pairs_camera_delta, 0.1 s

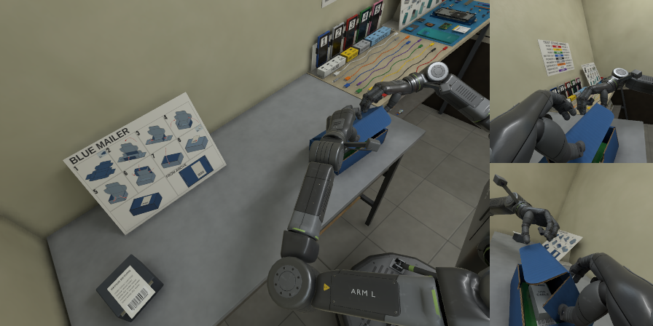R 434 -174 919, -50 76 42, -86 -37 -36, 45, tips 14 17 124, 23 78 125, 6 77 125, -10 40 66, -22 39 60. L 335 -108 806, 64 8 77, 0 99 -10, 45, tips 15 -17 124, 24 -77 125, 6 -77 125, -10 -40 66, -21 -39 60. Base. Camera 1575, -14 -63 -76

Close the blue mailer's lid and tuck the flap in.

R: position x=+0 y=+1 z=+0 rotation rx=+0.1 ry=+0.0 rz=+0.0 grip=-3 thumb thumb_x=+0 thumb_y=+2 thumb_z=+1 index index_x=+1 index_y=-3 index_z=+0 ring ring_x=+0 ring_y=+0 ring_z=+0 little little_x=+0 little_y=+1 little_z=-1 | L: position x=+21 y=-7 z=+16 rotation rx=+0.0 ry=+0.1 rz=-0.1 grip=-1 thumb thumb_x=+0 thumb_y=+0 thumb_z=+0 index index_x=+0 index_y=+1 index_z=+0 middle middle_x=+0 middle_y=+0 middle_z=+0 ring ring_x=+0 ring_y=+0 ring_z=+0 little little_x=-1 little_y=+0 little_z=-1 | base forward=+0 left=+0 turn_left=+0.0
